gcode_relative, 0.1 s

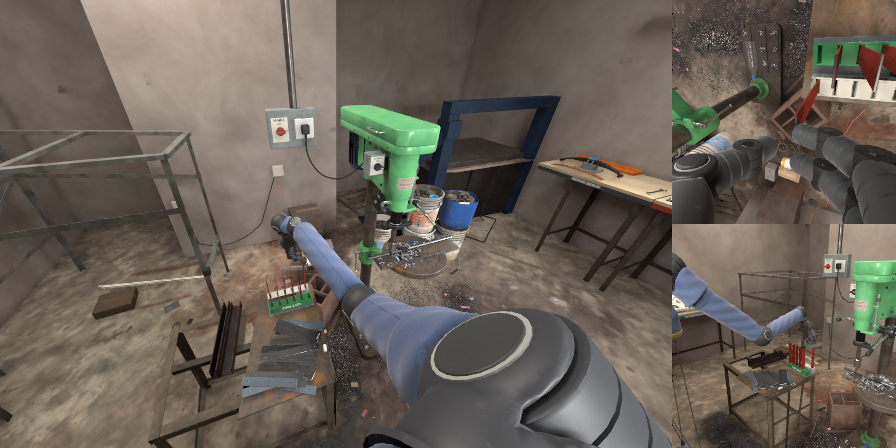R 944 -653 279, 7 -41 -91, 48 81 -33, 13, tips 0 -18 176, 15 17 178, -15 17 178. Base. Head -45 32. Camera 121 -71 1084, 60 -60 -53, -71 -71 0

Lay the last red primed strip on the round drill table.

G91 G1 X0.2 Y-0.2 Z-2.6 A0.0 B0.0 C0.0 S13.3
